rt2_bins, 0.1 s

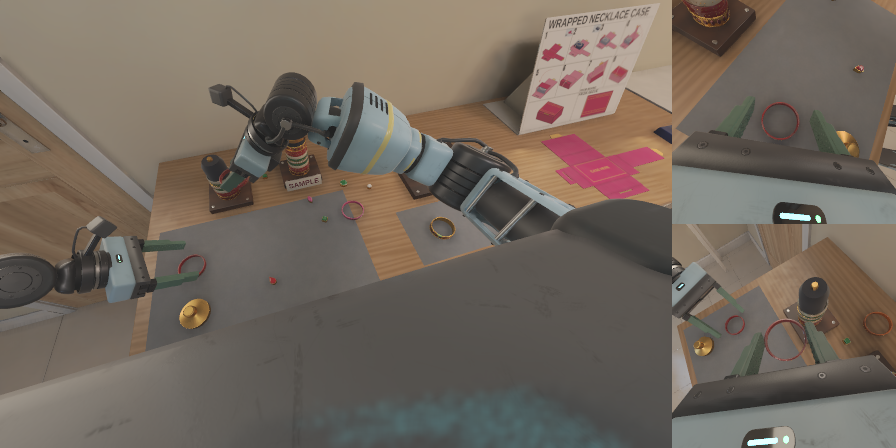R 544 91 990, 24 67 -70, 94 -33 1, 57. L 436 239 879, 24 -66 -71, -94 -34 -1, 78. Base. Camera 165 -20 1329, 50 -15 -85, -28 -96 0

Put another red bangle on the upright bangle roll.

0 143 138 131 128 128 128 143 128 128 128 128 128 128 74 128 128 128
